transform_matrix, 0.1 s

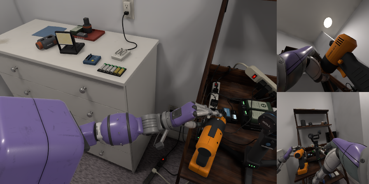R 310 -429 199, 71 41 -58, 69 -59 42, 96, tips 15 -12 123, 21 106 124, 4 106 125, -13 107 122. L 652 -311 170, 34 -93 -17, 3 19 -98, 26, tips 15 -18 124, 15 -75 125, 6 -43 66, -10 -41 58. Camera 185 -266 654, 68 33 -66, 41 -91 -3
right matrix: 0.169 0.688 0.706 0.310 0.695 -0.591 0.410 -0.429 0.699 0.421 -0.578 0.199; gripper: 0.096; thumb: 0.015 -0.012 0.123; index: 0.021 0.106 0.124; middle: 0.004 0.106 0.125; ring: -0.013 0.107 0.122
left matrix: -0.941 0.031 0.337 0.652 -0.325 0.191 -0.926 -0.311 -0.093 -0.981 -0.170 0.170; gripper: 0.026; thumb: 0.015 -0.018 0.124; index: 0.015 -0.075 0.125; middle: 0.006 -0.043 0.066; ring: -0.010 -0.041 0.058

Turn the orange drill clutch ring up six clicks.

right matrix: 0.170 0.688 0.706 0.310 0.695 -0.591 0.410 -0.429 0.699 0.421 -0.578 0.199
left matrix: -0.938 0.056 0.343 0.651 -0.303 0.354 -0.885 -0.312 -0.170 -0.934 -0.315 0.170; gripper: 0.011; thumb: 0.017 -0.046 0.117; index: 0.019 -0.046 0.117; middle: 0.006 -0.044 0.063; ring: -0.011 -0.042 0.057
